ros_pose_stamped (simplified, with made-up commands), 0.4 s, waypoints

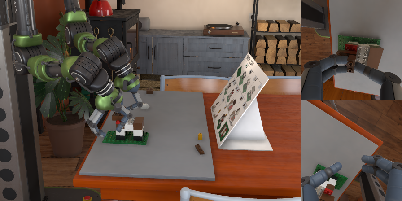R 389 -403 114, 0 0 -100, -82 -58 0, 42, tips 0 -30 129, 12 29 131, -12 29 130. L 402 -216 115, -14 -1 -99, 99 -4 -14, 9, tips 0 12 126, 12 -14 128, -12 -14 129. Base. Camera 606 -1503 610, -8 94 -33, 100 8 0
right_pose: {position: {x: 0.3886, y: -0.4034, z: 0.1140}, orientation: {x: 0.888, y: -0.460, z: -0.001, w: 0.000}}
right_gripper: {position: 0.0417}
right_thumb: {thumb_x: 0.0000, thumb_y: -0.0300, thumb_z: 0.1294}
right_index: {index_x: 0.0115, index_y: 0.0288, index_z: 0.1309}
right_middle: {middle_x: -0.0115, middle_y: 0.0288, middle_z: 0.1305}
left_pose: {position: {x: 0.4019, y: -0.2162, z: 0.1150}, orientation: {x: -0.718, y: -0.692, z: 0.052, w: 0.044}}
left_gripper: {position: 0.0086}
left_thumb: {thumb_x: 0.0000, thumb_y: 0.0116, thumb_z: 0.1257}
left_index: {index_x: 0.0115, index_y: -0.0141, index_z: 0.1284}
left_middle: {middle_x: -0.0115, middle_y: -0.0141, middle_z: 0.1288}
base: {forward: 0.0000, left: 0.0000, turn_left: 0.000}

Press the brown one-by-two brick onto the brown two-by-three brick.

right_pose: {position: {x: 0.3893, y: -0.4037, z: 0.1139}, orientation: {x: 0.888, y: -0.460, z: -0.001, w: 0.000}}
right_gripper: {position: 0.0412}
right_thumb: {thumb_x: 0.0000, thumb_y: -0.0298, thumb_z: 0.1293}
right_index: {index_x: 0.0115, index_y: 0.0282, index_z: 0.1308}
right_middle: {middle_x: -0.0115, middle_y: 0.0282, middle_z: 0.1303}
left_pose: {position: {x: 0.4010, y: -0.2153, z: 0.1150}, orientation: {x: -0.718, y: -0.692, z: 0.052, w: 0.049}}
left_gripper: {position: 0.0000}
left_thumb: {thumb_x: 0.0000, thumb_y: -0.0044, thumb_z: 0.1151}
left_index: {index_x: 0.0115, index_y: 0.0007, index_z: 0.1219}
left_middle: {middle_x: -0.0115, middle_y: 0.0007, middle_z: 0.1221}
